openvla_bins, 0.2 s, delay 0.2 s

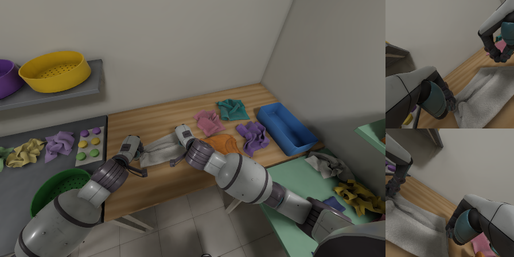R -56 61 760, -12 32 94, -30 -91 28, 0, tips 18 50 152, 26 61 153, 6 60 152. L -257 105 729, -4 30 95, 6 95 -29, 0, tips 22 -45 152, 30 -56 153, 5 -58 153. Base. Head -7 51. Camera 695, 0 -63 -78

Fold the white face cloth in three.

129 134 128 130 127 129 1 128 118 131 129 134 131 128 132 130 130 133 128 132 128 128 0 128 128 128 128 128 128 128 128 128 128 128 128 128 128
